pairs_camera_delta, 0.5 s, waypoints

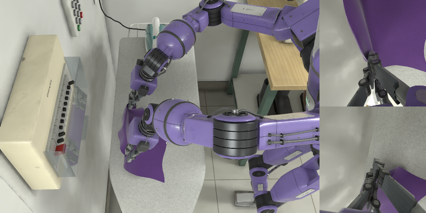R -116 -26 1356, -42 54 73, 91 24 34, 0. L -110 161 1223, -42 54 73, 91 24 35, 0. Camera 2072, -1 -59 -81

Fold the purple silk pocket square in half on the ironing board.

R: position x=-21 y=-72 z=-79 rotation rx=+0.3 ry=+0.1 rz=-0.1 | L: position x=-21 y=-68 z=-74 rotation rx=-0.1 ry=+0.1 rz=-0.2
